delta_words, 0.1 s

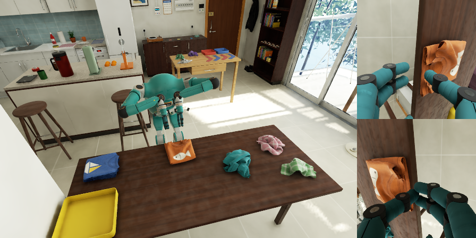R -131 873 1131, 18 78 -60, -13 62 77, 0, tips 0 -5 144, 12 5 145, -12 4 146. L -16 870 1155, 9 78 -62, 19 -62 -76, 22, tips 0 20 146, 12 -19 146, -12 -19 146. Base. Camera 959, -3 58 82, 100 5 0

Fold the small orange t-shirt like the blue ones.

R right 4 up 3 near 47 tipaway 6 ccw 1 tipleft 2 open 8t500488501i500509501m500512501 L right 12 up 2 near 44 tipaway 6 tipleft 1t500500500i500499500m500499501 B500500500
